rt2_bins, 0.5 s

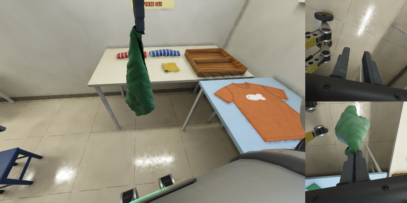R 431 -86 436, 8 -1 -100, 100 -1 8, 2. L 346 349 242, 0 -9 -100, 100 -3 0, 25. Base. Head -17 49. Camera 115 -23 502, 63 -19 -75, -30 -96 0

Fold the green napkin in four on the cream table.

0 128 127 128 128 128 128 255 129 128 128 128 128 128 198 128 128 141 128 128
